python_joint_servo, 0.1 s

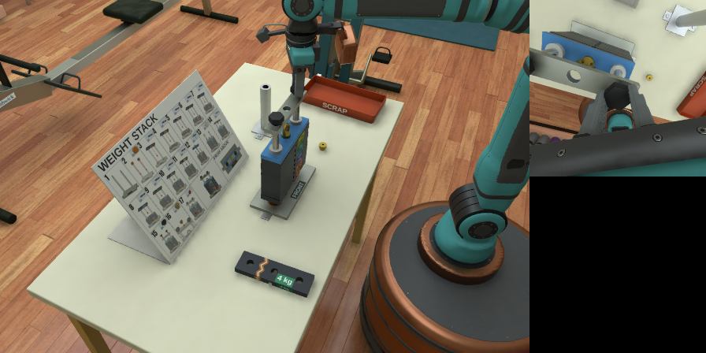R joints -60 -4 95 0 89 169, 342 479 296, 0 0 -100, 94 -33 0, 29. Base. Camera -461 942 914, 64 -30 -71, -43 -90 0
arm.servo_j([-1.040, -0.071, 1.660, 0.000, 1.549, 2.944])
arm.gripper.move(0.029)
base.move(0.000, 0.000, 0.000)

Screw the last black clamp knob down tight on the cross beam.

arm.servo_j([-1.045, -0.073, 1.659, -0.008, 1.544, 2.956])
arm.gripper.move(0.000)
